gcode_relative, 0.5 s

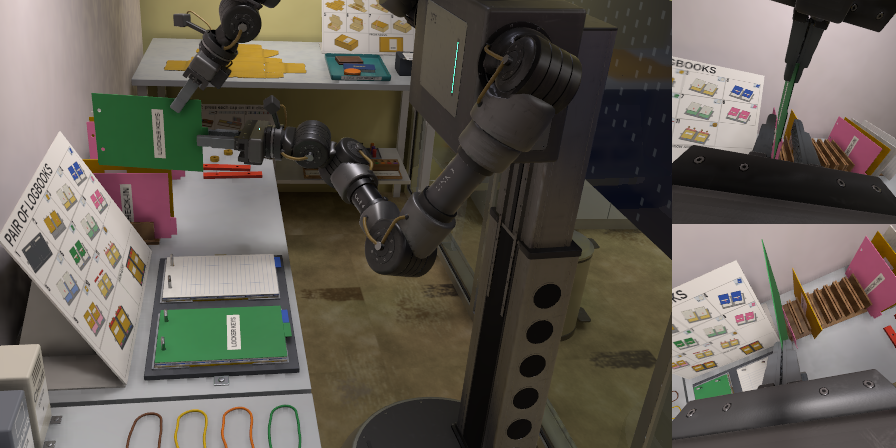R 614 -99 1159, 56 -15 -82, -25 -97 0, 1. L 567 -88 1094, 97 -25 0, -25 -97 0, 23. Base. Camera 613 1293 1616, -20 -87 -46, -98 20 5

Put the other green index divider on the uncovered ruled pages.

T1 G91 G1 X0.2 Y0.0 Z-0.2 A0.1 B0.0 C-0.1 S0.0
T2 G91 G1 X12.5 Y-2.4 Z0.2
